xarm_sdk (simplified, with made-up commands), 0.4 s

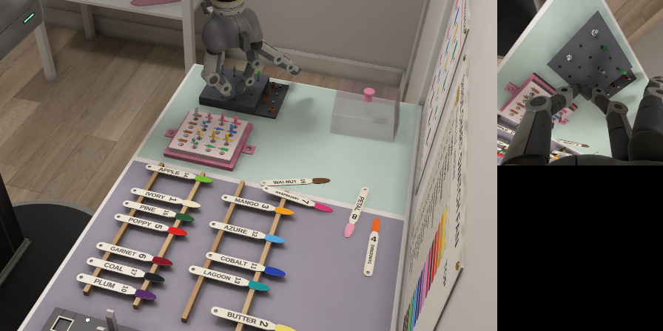R 532 198 54, 6 6 -100, 72 69 8, 1, tips 0 -14 176, 30 121 161, 0 11 179, -30 124 157. Base. Camera 799 -741 739, -18 71 -68, 96 26 3
arm.set_servo_cartesian([531.6, 197.7, 54.0, 175.5, -0.1, 133.9])
arm.set_gripper_position(6)
arm.move_thumb(0.0, -13.5, 176.4)
arm.move_index(30.3, 120.7, 160.6)
arm.move_middle(0.0, 10.8, 179.2)
arm.move_ring(-30.3, 124.4, 157.3)
base.move(0.0, 0.0, 0.0)

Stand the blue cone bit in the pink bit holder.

arm.set_servo_cartesian([531.5, 190.1, 91.5, 175.5, -0.1, 133.9])
arm.set_gripper_position(1)
arm.move_thumb(0.0, -10.9, 175.3)
arm.move_index(30.3, 120.4, 159.8)
arm.move_middle(0.0, 5.7, 176.6)
arm.move_ring(-30.3, 120.5, 160.2)
